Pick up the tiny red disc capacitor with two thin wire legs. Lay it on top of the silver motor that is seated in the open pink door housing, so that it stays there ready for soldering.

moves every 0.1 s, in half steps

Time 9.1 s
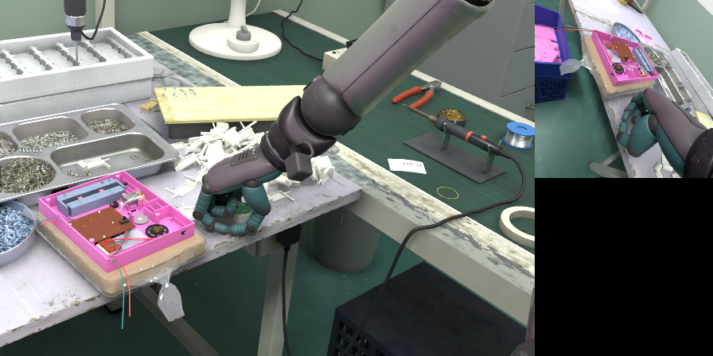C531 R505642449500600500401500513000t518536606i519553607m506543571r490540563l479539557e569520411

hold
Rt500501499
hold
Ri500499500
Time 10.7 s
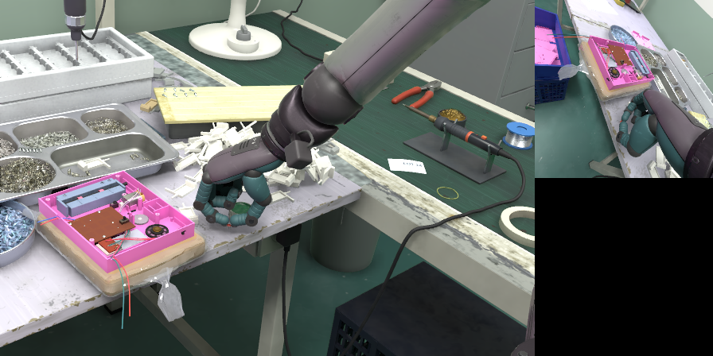C531 R505637449501600499401501516000t518537606i519552608m506543571r490541562l479539557e569515408

R468422499497524492500
R437426503496528491500e418472413
R406440507496530491500e395502407
R382462506498530489500e382536408
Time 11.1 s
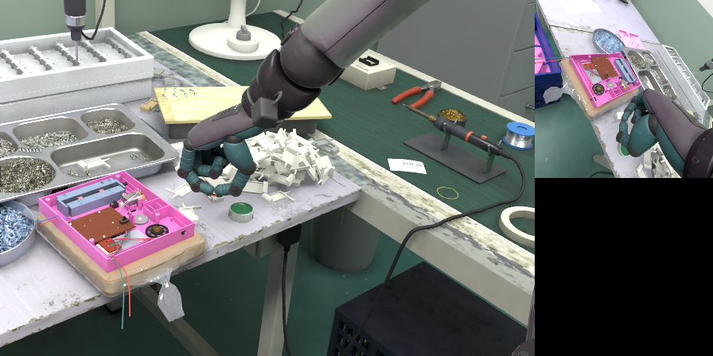C531 R497626449505600497405506530000t518537606i519552608m506543571r490541562l479539557e558510396

R374482505498530489500e383564417
R382500504498530489500e396580430
R401512503499530491500e414586442
R431518500498528494500
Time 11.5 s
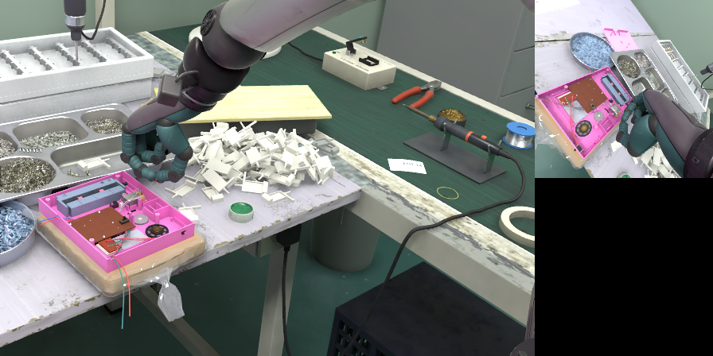C531 R478625451511599494411512545000t518537606i519552608m506543571r490541562l479539557e541520384

R458520499498522494500
R480514499499516496500
R492508498
hold
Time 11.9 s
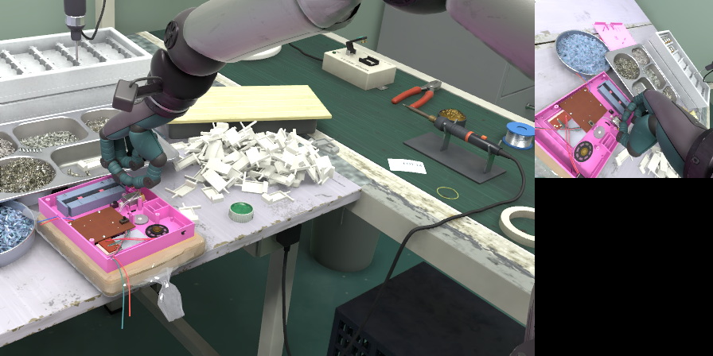C531 R473628451513599492417515553000t518537606i519552608m506543571r490541562l479539557e536528381

R500500500501500502500i500498499
hold
R502500499
hold
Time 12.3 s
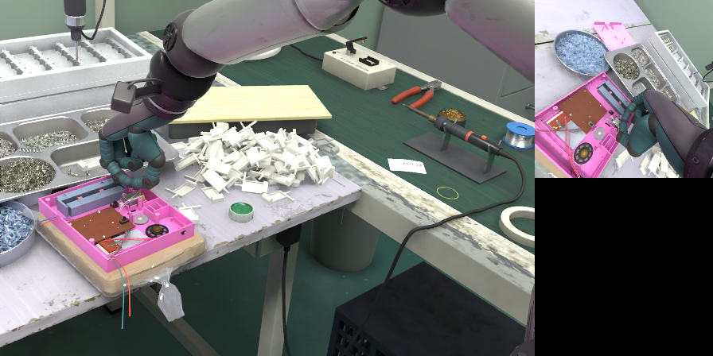C531 R473628451512599492417514554000t518537606i519552607m506543570r490541562l479539557e536528381

hold
R502502499500498500500
R500506500500496500500
R501510502500494500500
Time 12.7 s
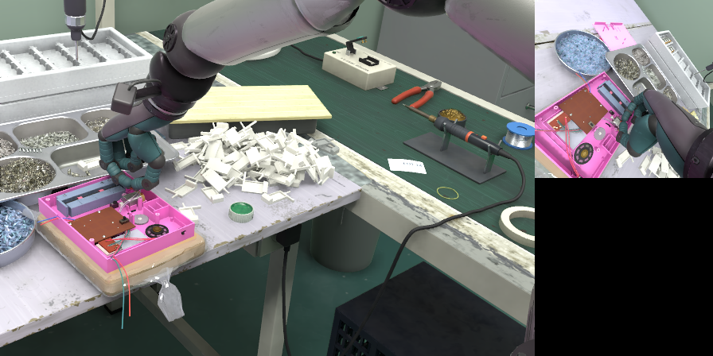C531 R473629451512599492416514553000t518537606i519552607m506543570r490541562l479539557e536528381

R502510499
R502508499
R502504499500498500500
hold
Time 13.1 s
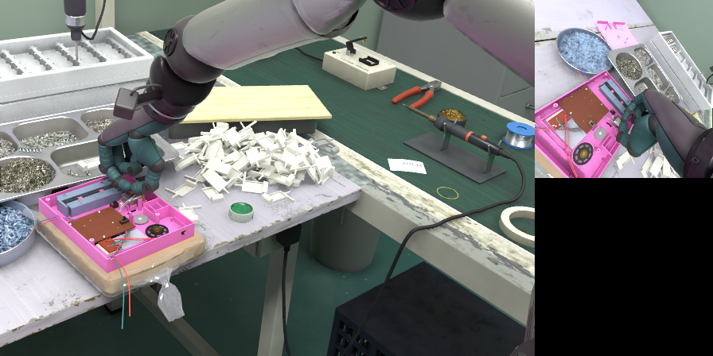C531 R473630451512599493415515551000t518537606i519552607m506543570r490541562l479539557e536529382

hold
hold
Ri500499500
Rt500499500i500499500
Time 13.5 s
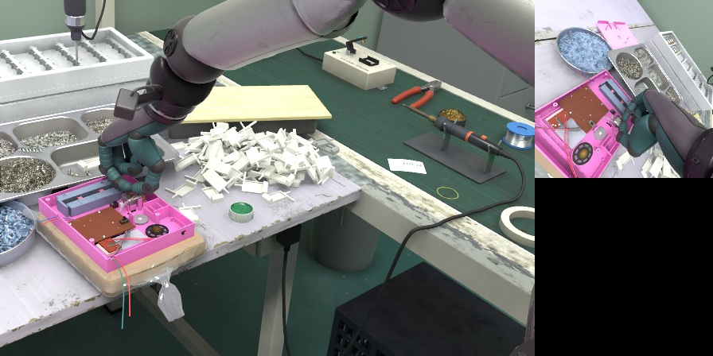C531 R473630451513599492415515551000t518537606i519552608m506543570r490541562l479539557e536529382

Rt500498500i500502500
Rt500495501i499504500
Rt500498500i499507500m500500501r500500501l500500501
Rm500500502r500500502l500500502
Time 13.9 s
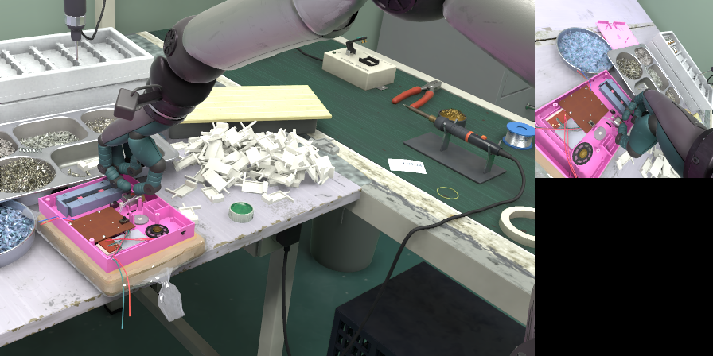C531 R473630451513599492415515551001t517533607i519556608m506543571r490541563l479539557e536529382

Rt500501500m500500502
Rt500501500m500500502r500500502
Rm500500502
Rr500499501
R503496498
R503490498
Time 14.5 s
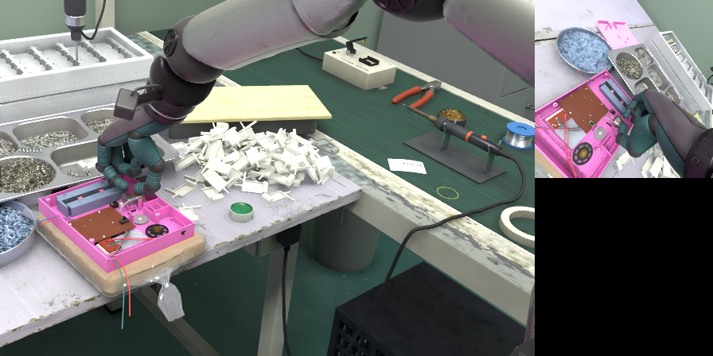C531 R473630451513599492415515551002t517535606i518559608m506543574r490540566l478539559e536529382

R503478498
R506462498
R513446498
R524428501
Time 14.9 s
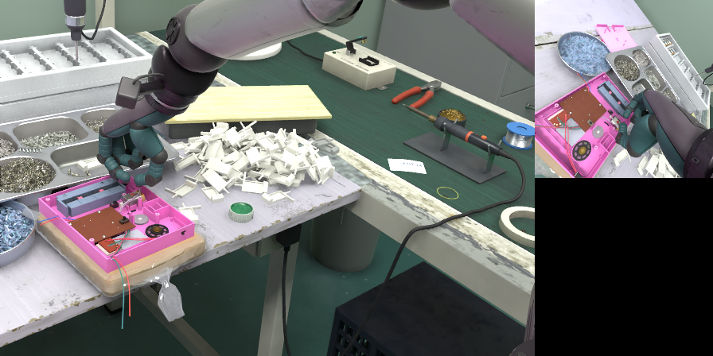C531 R473626451512599492415515551002t517535606i518559608m506543574r490540566l478539559e537526382

R538418503
R555412504e529430486
R564420506
R561436505
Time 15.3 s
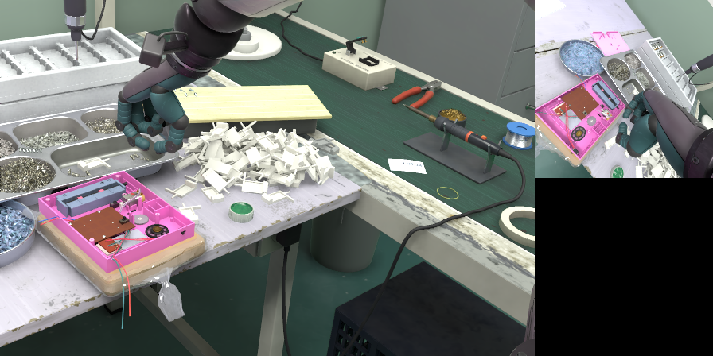C531 R480613452512599493415514551002t517535606i518559608m506543574r490540566l478539559e542515379

R548458504
hold
R513490498
hold
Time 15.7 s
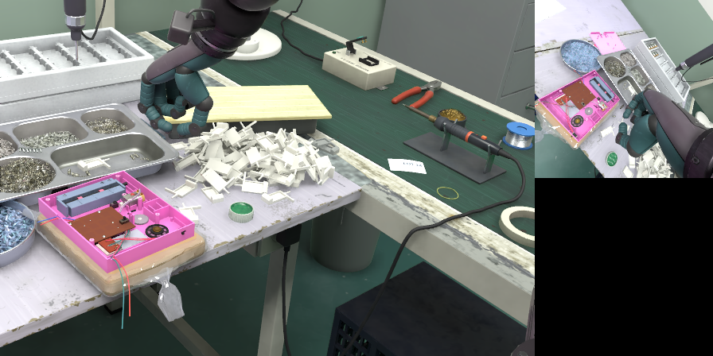C531 R486608453512599493415514551002t517535606i518559608m506543574r490540566l478539559e545509379

hold
hold
R502498499
hold
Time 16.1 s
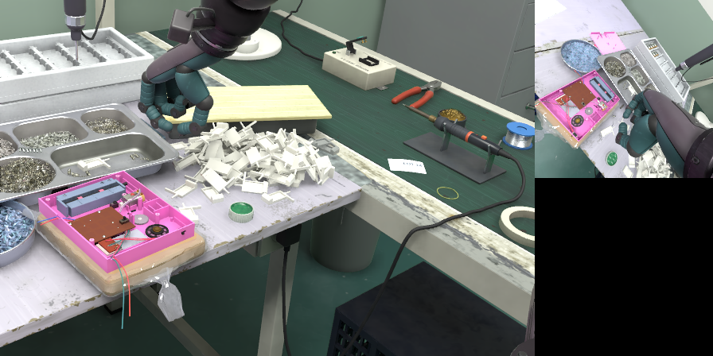C531 R486608452513599493415515551002t517535606i518559608m506543574r490540566l478539559e545509379

hold
hold
hold
hold
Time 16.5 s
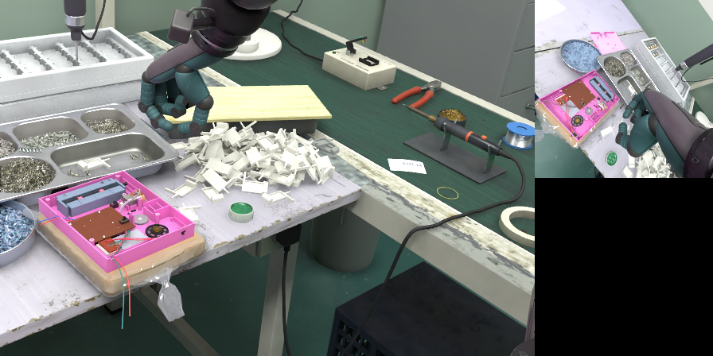C531 R486608453513599492415515551002t517535606i518559608m506543574r490540566l478539559e545509379

done
